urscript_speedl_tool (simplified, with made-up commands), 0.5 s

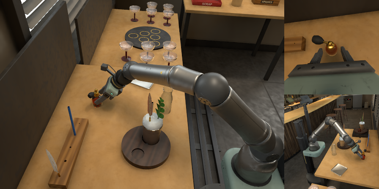R -163 743 797, -66 75 7, 11 0 99, 61. Base. Camera 1653, 3 67 74, 100 -4 0

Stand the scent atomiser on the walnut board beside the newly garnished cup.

speedl(in_tool([0.004, 0.000, 0.024, 0.00, 0.00, 0.00]), a=5)
rq_move(114)
set_base([0.000, 0.000, 0.000])
